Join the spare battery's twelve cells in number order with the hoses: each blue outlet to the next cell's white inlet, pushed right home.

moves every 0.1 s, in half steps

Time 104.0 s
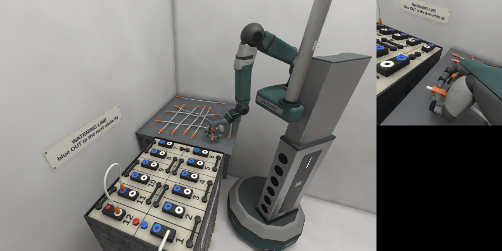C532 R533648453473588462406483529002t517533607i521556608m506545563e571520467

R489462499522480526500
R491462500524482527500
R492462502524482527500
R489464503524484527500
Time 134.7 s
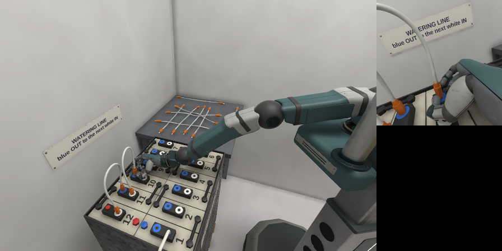C532 R441642385429548449439494579015t517526606i517568607m506543574e569571385

R498472499492502493500t501500500
R498480499494502494500
R498488499
hold
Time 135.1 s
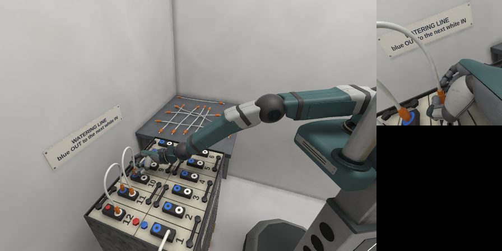C532 R441638385430549448440500580015t517526606i517568607m506543574e569566385

R500498500
hold
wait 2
R504498502t500505500i500495500
R504498505
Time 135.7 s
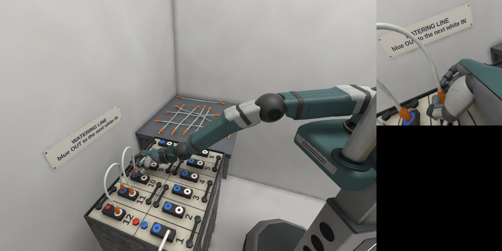C532 R441638385430548448440500580012t517528606i517566607m507543574e569566385

hold
Ri500495500
Rt500501500
Rt500497500i501495500
